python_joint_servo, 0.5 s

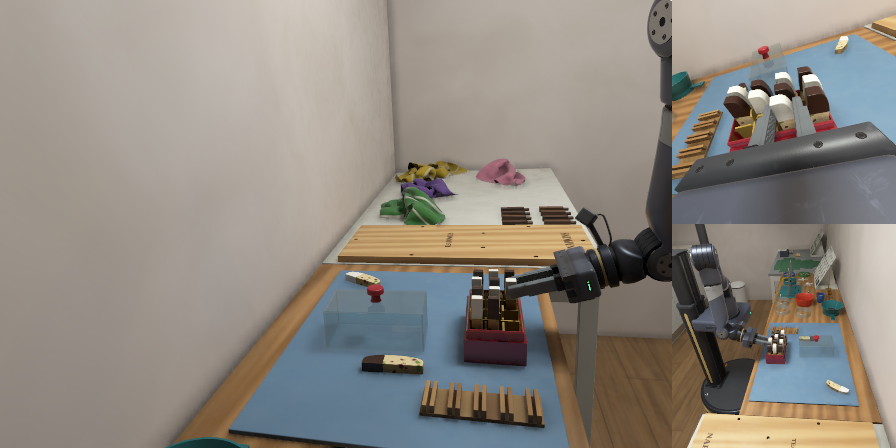R joints 66 55 116 106 71 8, 398 -258 96, 95 10 -28, 11 -99 2, 26. Torso joints 505. Base. Camera 360 604 463, 37 -89 -27, -93 -36 -8
arm.servo_j([1.148, 0.952, 2.023, 1.843, 1.236, 0.147])
arm.gripper.move(0.026)
torso.move(0.505)
base.move(0.000, 0.000, 0.000)

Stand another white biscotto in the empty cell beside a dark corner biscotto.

arm.servo_j([1.148, 0.954, 2.022, 1.844, 1.235, 0.146])
arm.gripper.move(0.030)
